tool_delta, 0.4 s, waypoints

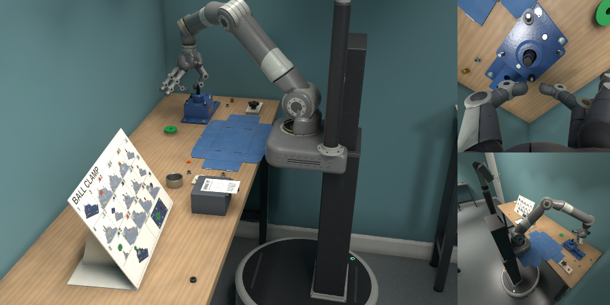R -175 838 2269, 0 100 0, -88 0 -47, 19, tips 0 -23 158, 30 123 158, 0 20 160, -30 124 158. Base. Camera 953, 0 45 89, 100 1 0

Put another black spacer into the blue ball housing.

R538548454500501481510t500495500i500500499m500505500r500501500 B500500500
